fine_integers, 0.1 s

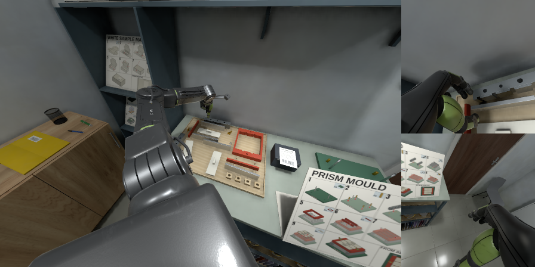R 330 -378 1211, 0 0 -100, 100 1 0, 96, tips 15 -12 123, 21 106 124, 4 106 125, -13 107 122, -28 104 102. L 395 715 932, -1 2 -100, -43 -90 -1, 37, tips 15 -21 124, 23 -73 125, 7 -73 125, -10 -40 66, -22 -39 59. Base. Head 66 43. Camera 54 77 1431, 30 67 -68, 91 -41 0
33008,-37806,121082,22110,22286,49,9600,1495,-1206,12305,2111,10566,12423,395,10633,12532,-1254,10670,12162,-2814,10437,10222,39486,71463,93172,-30518,6926,246,3728,1465,-2053,12409,2328,-7301,12531,674,-7259,12473,-1009,-4027,6579,-2171,-3900,5926,0,0,0,11498,7521

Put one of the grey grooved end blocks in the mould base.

33015,-37808,121079,22117,22292,50,9600,1492,-1200,12307,2113,10562,12425,393,10631,12533,-1256,10666,12164,-2815,10434,10224,43191,71776,92019,-29946,9248,238,3748,1462,-1994,12475,2325,-7297,12533,676,-7254,12476,-1038,-4059,6571,-2159,-3985,5884,19,-15,-1,11495,7521
